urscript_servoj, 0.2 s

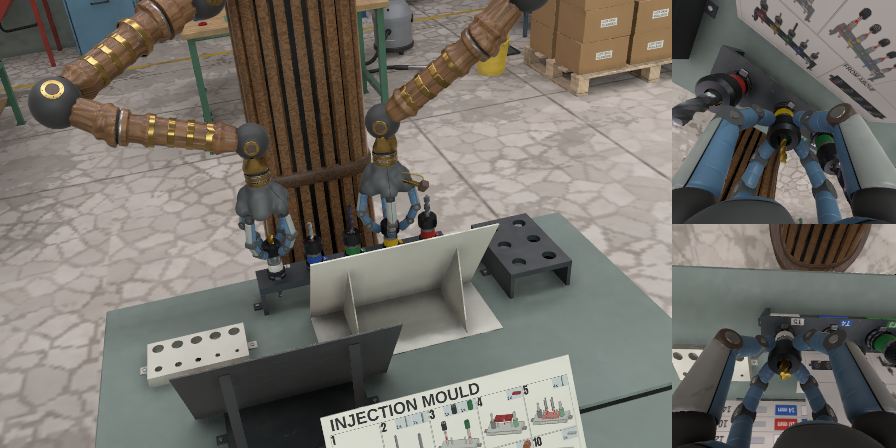R joints 58 77 -126 133 55 -74 37, 414 -200 994, 0 1 -100, 68 74 0, 41, tips 0 -29 178, 30 0 178, 0 32 178, -31 0 178. L joints 23 95 -139 129 58 -51 -74, 413 101 981, 1 0 -100, 99 -16 1, 42, tips 0 31 177, 31 0 178, 0 -30 177, -30 1 177. Torso joints 559. Base. Camera 1786 -269 1884, -84 14 -53, 23 97 -10
servoj([1.0069, 1.3466, -2.2037, 2.3154, 0.9588, -1.2870, 0.6422]) # right
rq_move(201) # right
set_thumb([0.000, -0.029, 0.178]) # right
set_index([0.030, 0.000, 0.178]) # right
set_middle([0.000, 0.032, 0.178]) # right
set_ring([-0.031, 0.000, 0.178]) # right
servoj([0.4068, 1.6580, -2.4197, 2.2479, 1.0125, -0.8835, -1.2937]) # left
rq_move(201) # left
set_thumb([0.000, 0.031, 0.177]) # left
set_index([0.031, 0.000, 0.178]) # left
set_middle([0.000, -0.030, 0.177]) # left
set_ring([-0.030, 0.001, 0.177]) # left
set_torso([0.559])
set_base([0.000, 0.000, 0.0000])

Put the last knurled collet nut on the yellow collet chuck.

servoj([1.0000, 1.3418, -2.2246, 2.2991, 0.9408, -1.2676, 0.6462]) # right
rq_move(221) # right
set_thumb([0.000, -0.017, 0.172]) # right
set_index([0.012, 0.001, 0.169]) # right
set_middle([0.000, 0.013, 0.169]) # right
set_ring([-0.013, 0.001, 0.170]) # right
servoj([0.3087, 1.7355, -2.5055, 2.2452, 0.9984, -0.7656, -1.6773]) # left
rq_move(220) # left
set_thumb([0.000, 0.020, 0.172]) # left
set_index([0.011, 0.001, 0.169]) # left
set_middle([0.001, -0.016, 0.170]) # left
set_ring([-0.012, 0.001, 0.168]) # left
set_base([0.000, 0.000, -0.0003])
